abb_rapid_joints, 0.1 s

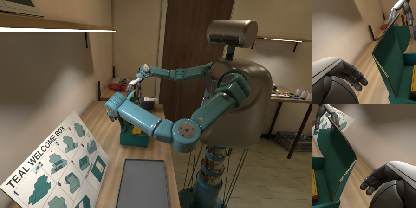R joints 66 32 -51 67 95 -66 -22, 579 -143 187, -18 33 -93, 67 73 14, 58, tips 15 10 124, 21 83 125, 4 83 125. L joints 52 48 -36 83 92 -67 -16, 542 247 188, -11 -36 -93, -80 59 -13, 57, tips 15 -11 125, 21 -83 125, 4 -83 125. Torso joints 375. Base. Camera 245 977 611, 15 -92 -38, -98 -19 7
T_ROB_R: MoveAbsJ [66.2,32.4,-51.2,67.3,95.1,-66.1,-22.3], vmax, fine, tool0;
T_ROB_R: g_MoveTo 57.6;
T_ROB_R: Set_thumb [15.1,10.4,124.2];
T_ROB_R: Set_index [20.7,82.9,125.4];
T_ROB_R: Set_middle [3.7,83.0,125.1];
T_ROB_L: MoveAbsJ [51.7,47.6,-36.0,83.0,92.0,-66.7,-15.5], vmax, fine, tool0;
T_ROB_L: g_MoveTo 56.9;
T_ROB_L: Set_thumb [15.0,-11.0,124.5];
T_ROB_L: Set_index [21.2,-82.8,125.3];
T_ROB_L: Set_middle [4.1,-83.0,125.3];
Set_torso [375.5];
Set_base [0.0,0.0,0.0];

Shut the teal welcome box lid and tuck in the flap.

T_ROB_R: MoveAbsJ [68.4,26.1,-52.5,62.7,93.5,-66.5,-23.7], vmax, fine, tool0;
T_ROB_R: g_MoveTo 57.4;
T_ROB_R: Set_thumb [15.3,10.5,124.3];
T_ROB_R: Set_index [21.4,83.6,124.7];
T_ROB_R: Set_middle [3.9,83.4,124.7];
T_ROB_L: MoveAbsJ [55.7,41.7,-38.9,79.8,88.8,-67.8,-15.4], vmax, fine, tool0;
T_ROB_L: g_MoveTo 56.4;
T_ROB_L: Set_thumb [15.0,-10.4,124.5];
T_ROB_L: Set_index [21.3,-83.0,125.2];
T_ROB_L: Set_middle [4.2,-82.8,125.1];
Set_base [-0.1,0.1,0.0];
